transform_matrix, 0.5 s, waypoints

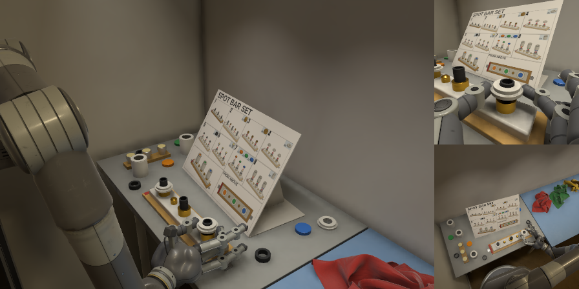R 405 -260 66, 84 55 0, 55 -84 0, 46, tips 0 -36 176, 30 94 176, 0 34 178, -30 94 176. Camera 76 -922 664, 43 78 -45, 87 -49 -2
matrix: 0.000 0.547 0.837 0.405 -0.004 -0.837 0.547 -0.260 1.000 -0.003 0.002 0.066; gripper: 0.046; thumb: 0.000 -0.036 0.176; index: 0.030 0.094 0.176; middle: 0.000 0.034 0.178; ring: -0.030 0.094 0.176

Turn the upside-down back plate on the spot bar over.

matrix: -0.004 0.546 0.838 0.405 0.004 -0.838 0.546 -0.260 1.000 0.006 0.001 0.054; gripper: 0.031; thumb: 0.000 -0.029 0.175; index: 0.030 0.094 0.177; middle: 0.000 0.024 0.176
